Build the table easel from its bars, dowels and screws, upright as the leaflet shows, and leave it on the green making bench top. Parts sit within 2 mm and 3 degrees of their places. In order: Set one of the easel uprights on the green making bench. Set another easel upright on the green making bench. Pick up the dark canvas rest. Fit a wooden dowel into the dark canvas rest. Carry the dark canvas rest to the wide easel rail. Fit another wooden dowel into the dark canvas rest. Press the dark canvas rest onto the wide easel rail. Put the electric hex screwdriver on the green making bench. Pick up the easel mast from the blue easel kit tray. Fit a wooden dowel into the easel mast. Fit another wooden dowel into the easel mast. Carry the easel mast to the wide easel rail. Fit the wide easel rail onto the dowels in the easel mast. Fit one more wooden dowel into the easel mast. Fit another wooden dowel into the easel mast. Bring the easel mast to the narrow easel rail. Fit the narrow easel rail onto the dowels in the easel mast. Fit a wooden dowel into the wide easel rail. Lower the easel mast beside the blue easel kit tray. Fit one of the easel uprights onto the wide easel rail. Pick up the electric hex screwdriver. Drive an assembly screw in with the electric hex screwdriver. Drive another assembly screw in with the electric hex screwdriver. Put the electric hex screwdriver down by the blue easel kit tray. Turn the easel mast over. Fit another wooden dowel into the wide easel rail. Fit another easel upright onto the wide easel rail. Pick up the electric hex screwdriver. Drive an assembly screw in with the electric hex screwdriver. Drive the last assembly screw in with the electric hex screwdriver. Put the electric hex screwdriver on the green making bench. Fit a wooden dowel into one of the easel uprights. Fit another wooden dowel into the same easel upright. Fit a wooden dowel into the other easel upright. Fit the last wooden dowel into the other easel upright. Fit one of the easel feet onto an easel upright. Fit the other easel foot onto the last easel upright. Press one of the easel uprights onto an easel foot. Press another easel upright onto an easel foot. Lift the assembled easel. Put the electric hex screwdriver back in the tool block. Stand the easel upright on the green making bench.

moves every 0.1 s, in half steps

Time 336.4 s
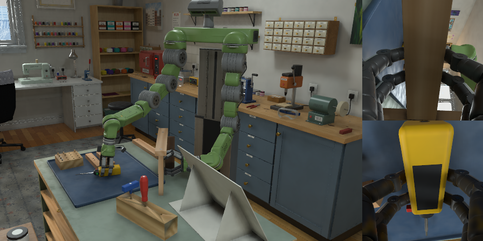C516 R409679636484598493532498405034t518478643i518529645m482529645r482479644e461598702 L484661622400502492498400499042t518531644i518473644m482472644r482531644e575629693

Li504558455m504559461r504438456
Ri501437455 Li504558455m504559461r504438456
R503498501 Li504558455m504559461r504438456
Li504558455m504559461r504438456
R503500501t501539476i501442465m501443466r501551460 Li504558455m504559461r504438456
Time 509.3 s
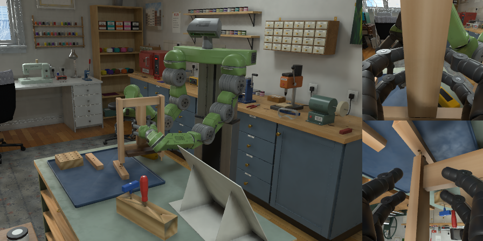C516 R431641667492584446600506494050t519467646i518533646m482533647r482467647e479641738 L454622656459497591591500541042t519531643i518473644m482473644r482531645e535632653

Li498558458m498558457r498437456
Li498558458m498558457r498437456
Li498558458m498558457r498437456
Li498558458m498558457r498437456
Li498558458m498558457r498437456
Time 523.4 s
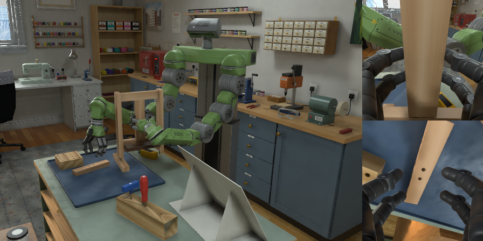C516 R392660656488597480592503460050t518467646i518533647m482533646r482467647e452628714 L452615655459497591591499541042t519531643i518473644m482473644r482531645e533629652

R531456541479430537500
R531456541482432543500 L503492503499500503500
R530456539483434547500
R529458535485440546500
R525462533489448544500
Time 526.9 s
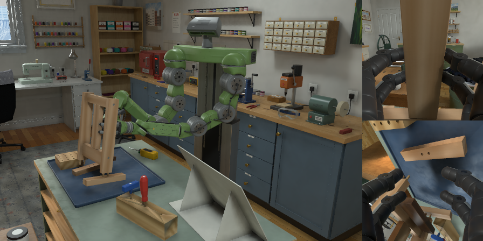C516 R400645668467578446581553526050t518467646i518533647m482533646r482467647e472644736 L408613619428482433431503572042t519531643i518473644m482473644r482531645e528630680

L501496591527498482500
L502510569520498487500
L502520540510498493500
L503518516503500497500
L502508504
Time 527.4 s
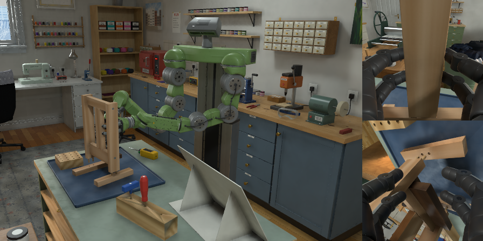C516 R400646668467578446581552526050t518467646i518533647m482533646r482467647e472644736 L408620632428498430430500572042t519531643i518473644m482473644r482531645e530625687

L504500500
hold
hold
hold
hold
hold
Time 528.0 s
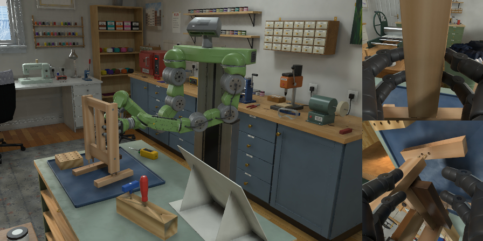C516 R400646668467578446581552526050t518467646i518533647m482533646r482467647e472644736 L408621632428498430430500572042t519531643i518473644m482473644r482531645e530626687

L504496500
L504502500497500499500
L504504500
R503496503 L504502500497500499500
hold
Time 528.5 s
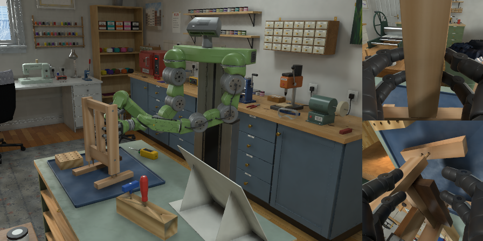C516 R400646668467578446581552526050t518467646i518533647m482533646r482467647e472644736 L408623631428497430430501572042t519531643i518473644m482473644r482531645e530627687

hold
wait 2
L505494502
L505496502
L503498501
L503500501
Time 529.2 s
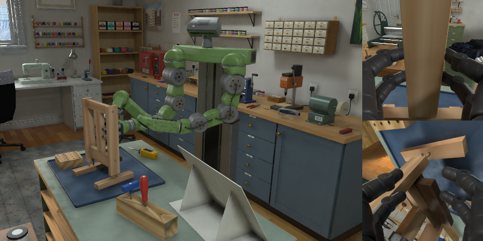C516 R400646668467578446581552526050t518467646i518533647m482533646r482467647e472644736 L408624631428497430430501572042t519531643i518473644m482473644r482531645e530627687

L504500500
L505502502
L505500502
L505504502497500499500
L503506503
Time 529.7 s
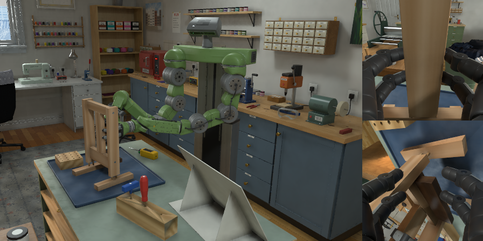C516 R400645668467578446581553526050t518467646i518533647m482533646r482467647e472644736 L408625631428497430430501572042t519531643i518472644m482473644r482531645e530628687

L503508501
L501508502
L503508501
L503508501498500496500
hold
hold
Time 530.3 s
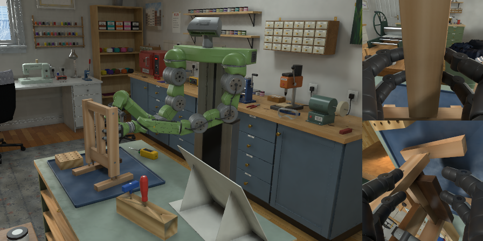C516 R400645668467578446581553526050t518467646i518533647m482533646r482467647e472644736 L408626631428497430430501572042t519531643i518472644m482473644r482531645e530628687

R496486502502496504500t500504501i500495500m500496501r500505500
R488470503505490507500
R475446507512482512500t500505500i500494500m500496500r500505500
R465424509516474517500t500506500i500494500m500495500r500506500
R458408510519466522500t500506500i500494500m500495500r500506500
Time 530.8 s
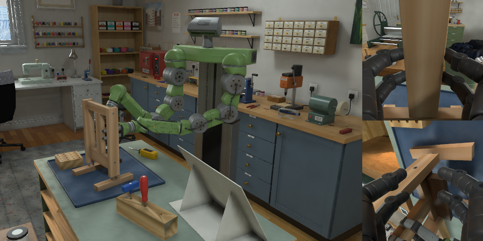C516 R395635670467579448572557540038t518473647i518527647m482529647r482473647e464638732 L408626631428497430430501572042t519531643i518472644m482473644r482531645e529628687

R454400509521462523500t500506500i500494500m500495500r500505500
R453398507524460524500t500506500i500494500m500495500r500506500
R458396503525458528500t500506500i500494500m500495500r500506500
R462396499526454530500t500506500i500494500m500495500r500506500
R466394493527450532500t500506500i500494500m500495500r500506500
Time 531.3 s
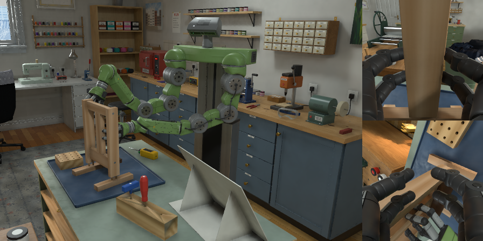C516 R383609671467582453536557574020t518483647i518518647m482521647r482482647e448615725 L408626631428497430430501572042t519531643i518472644m482473644r482531645e530628687

R473396483530446533500t500506500i500494500m500495500r500506500
R483402472535440535500t500506500i500494500m500495500r500506500
R498412460536436537500t500506500i500494500m500495500r500506500
R510424448536434537500t501506500i500494500m500495500r500506500
R523436438537434534500t501506500i500494500m500495500r500506500
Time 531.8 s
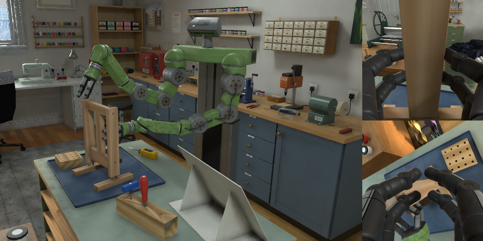C516 R379585662466585460474532591002t518492647i518510647m482514647r482490647e444588717 L408626631428497430430501572042t519531643i518472644m482473644r482531645e530628687

R532450434536434532500i500494500m500495500r500506500
R533470440530444528500i500496499m500495499
R529490452522458521500m500495500
R518512472512474512500m500495500
R507526490504488505500m500497500r500501499 L502508504
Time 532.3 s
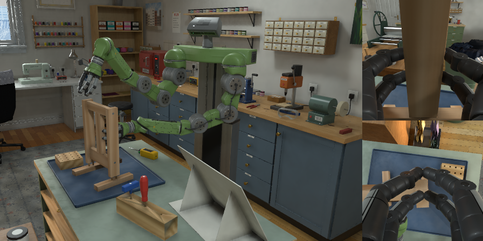C516 R385579649464587466432501573000t519494648i518507648m482508647r482495648e449578708 L408626631428497430430501572042t519531643i518472644m482473644r482531645e530628687

R499530503t500504498i500494498m500497498r500504498e503520507 L500512504496500495500
R497524508497500499500m500498498 L499516507
R496522511m500497498 L499518507498500495500
R493526510497500497500t500504498i500492497m500496498r500505498 L498520505498500495500
R489530509498500495500t500505498m500495498r500505498 L496524506496500495500
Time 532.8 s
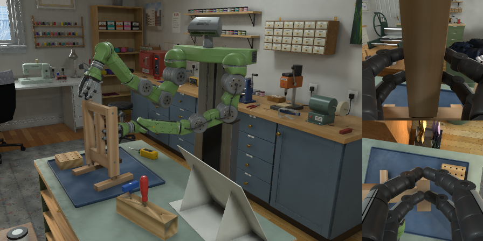C516 R385584650464586463431502572000t519495647i518507648m482509646r482496646e449582710 L407626633428496431430503572042t519531643i518472644m482473644r482531645e529628687

R488536507r500506498 L495526504495500493500
R488540507498502496500 L495528504
R488544507498502495500 L495530504499500494500
R487550506t500504498r500505499 L495534504499500492500
R487554506499500494500 L495536502
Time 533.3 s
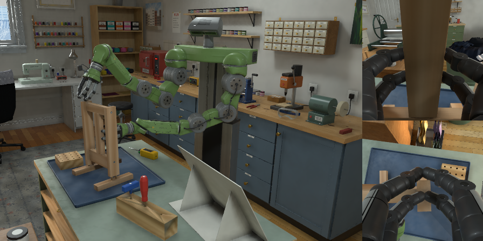C516 R383586653465585461431505572000t519495647i518507648m482509645r482497645e447585713 L406627634428495431431507572042t519531643i518472644m482473644r482531645e527628687

R486558504499500492500i500493497r500504499 L496538502499500494500
R486562504 L496540502499498494500
R489560500 L496538502499498494500
R493558499501500493500t500504498i500494497 L497538499
R494558496t500503498m500496500r500504500
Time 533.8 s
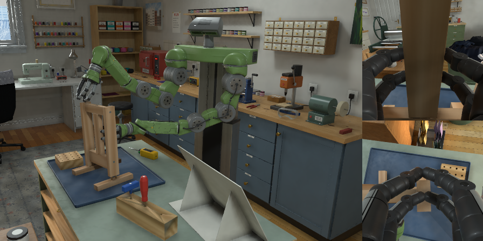C516 R381588655466585459431507572000t519494647i518506648m482508645r482496644e446587714 L405628635428495431430509571042t519531643i518472644m482473644r482531645e526628688

R493556494r500503500 L501536497502500495500
hold
Ri500495497
R495556493t500503498m500497500 L500538496
R495560493r500503500 L500542496
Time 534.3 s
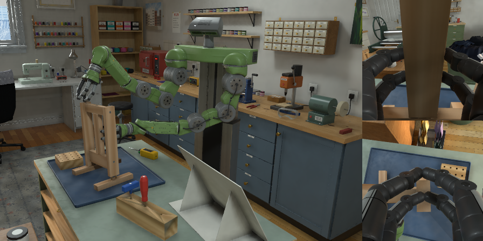C516 R381588655466585459431507572000t519494646i518506647m482508644r482496644e446587714 L405628635428495431431509571042t519531643i518472644m482473644r482531645e526628688

R495562493i500495498 L500548496
R495562493
Rm500498501r500502501
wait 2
R492552492r500501501
R494540492i500496498m500499501
